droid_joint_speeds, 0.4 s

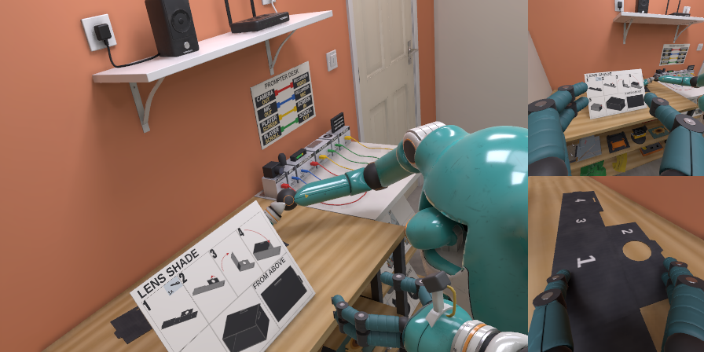R joints 10 55 4 87 -104 31 -118, 550 -506 18, 85 15 -51, 21 -98 6, 126, tips 0 -75 146, 12 74 147, -12 74 146. L joints 28 44 38 121 -67 79 -117, 395 264 380, 44 -90 -7, -90 -43 -6, 79, tips 0 49 145, 12 -47 147, -12 -47 147. Torso joints 469. Base. Camera 563 752 808, -11 -91 -40, -97 19 -17

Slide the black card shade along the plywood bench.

[-0.17, 0.02, 0.08, 0.10, 0.03, -0.05, 0.00, 0.00, 0.000, 0.000, 0.000, 0.000, 0.000, 0.000, 0.000, -0.003, -0.001, 0.00, 0.00, 0.00, 0.00, 0.00, 0.00, 0.00, 0.37, 0.000, 0.000, 0.000, 0.000, 0.000, 0.000, 0.000, 0.000, 0.000, 0.000, 0.000, 0.000, 0.000]
